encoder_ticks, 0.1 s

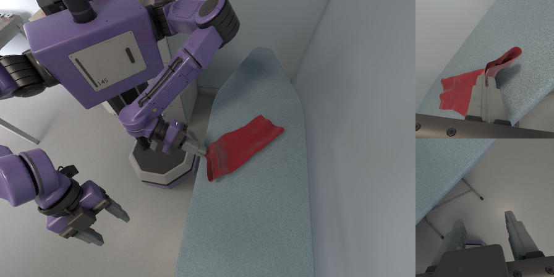R joints 138 43 46 103 87 66 -158, 581 -203 1036, 41 8 -91, 18 -98 0, 59. L joints 112 10 63 109 11 133 27, 517 87 983, 68 56 -47, 2 -66 -75, 2. Torso joints 717. Camera 745 -19 1512, -42 24 -87, 56 83 -4
3617,2532,2569,3224,3043,2800,248,59,3328,2163,2762,3286,2170,3566,2353,2,717

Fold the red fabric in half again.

3617,2532,2569,3224,3043,2800,248,59,3338,2393,2851,3402,2185,3473,2374,0,717
